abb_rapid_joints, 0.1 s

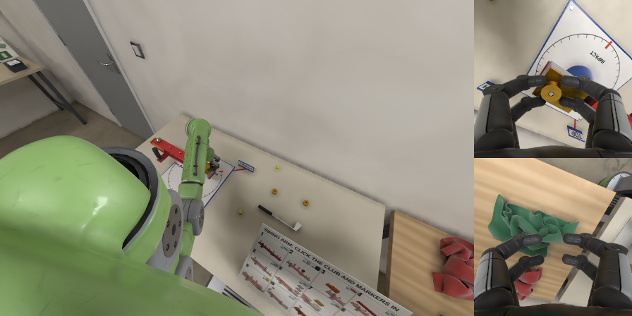R joints 72 -3 81 22 136 125 -44, 226 -644 195, 0 0 -100, -31 95 0, 28, tips 18 -22 130, 18 22 130, -18 22 130, -18 -22 130. L joints 30 -21 73 52 48 -133 -40, 425 400 158, -1 1 -100, -52 85 1, 20, tips 19 18 131, 18 -18 131, -18 -18 131, -18 18 131. Torso joints 809. Base. Camera 96 37 849, 52 31 -79, 51 -86 0
T_ROB_R: MoveAbsJ [72.1,-3.1,81.4,21.9,136.5,124.7,-44.0], vmax, fine, tool0;
T_ROB_R: g_MoveTo 28.2;
T_ROB_R: Set_thumb [18.4,-22.3,130.3];
T_ROB_R: Set_index [18.4,21.9,130.4];
T_ROB_R: Set_middle [-18.4,21.6,130.3];
T_ROB_R: Set_ring [-18.4,-22.1,130.4];
T_ROB_L: MoveAbsJ [30.2,-20.8,73.4,52.5,48.4,-133.0,-39.8], vmax, fine, tool0;
T_ROB_L: g_MoveTo 20.1;
T_ROB_L: Set_thumb [18.6,18.0,130.8];
T_ROB_L: Set_index [18.4,-18.1,131.1];
T_ROB_L: Set_middle [-18.4,-18.3,130.8];
T_ROB_L: Set_ring [-18.4,17.7,130.8];
Set_torso [809.4];
Set_base [0.0,0.0,0.0];

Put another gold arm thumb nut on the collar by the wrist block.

T_ROB_R: g_MoveTo 28.4;
T_ROB_R: Set_index [18.4,22.5,130.5];
T_ROB_R: Set_middle [-18.4,21.6,130.8];
T_ROB_R: Set_ring [-18.4,-22.4,130.8];
T_ROB_L: MoveAbsJ [30.2,-21.0,73.6,52.6,48.5,-133.1,-39.7], vmax, fine, tool0;
T_ROB_L: g_MoveTo 31.0;
T_ROB_L: Set_thumb [18.7,25.0,130.8];
T_ROB_L: Set_index [18.4,-25.1,131.1];
T_ROB_L: Set_middle [-18.4,-25.4,130.8];
T_ROB_L: Set_ring [-18.4,24.7,130.8];
Set_base [0.0,-0.1,0.0];
